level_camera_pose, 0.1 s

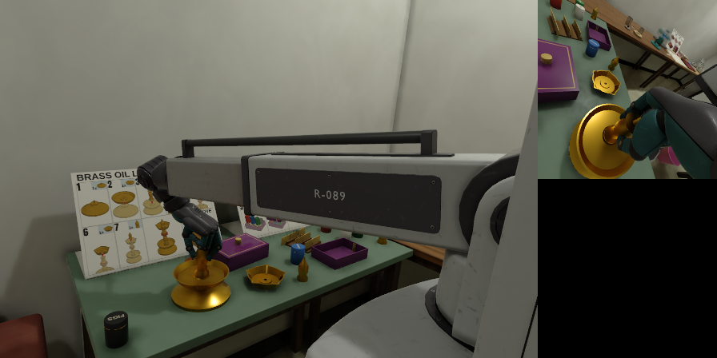R -146 378 765, -3 100 3, 100 3 -8, 25, tips 12 27 121, 24 66 123, 7 68 123, -8 28 64, -17 31 57. Base. Camera 493, 1 22 97, 100 -6 0
R464594441497600503600503492025t500500500i500500500m500500500r500500500l500500500 B500500500

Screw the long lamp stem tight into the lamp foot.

R464594441496600505594506467010t508513496i498490498m500494498r500500499l500500501
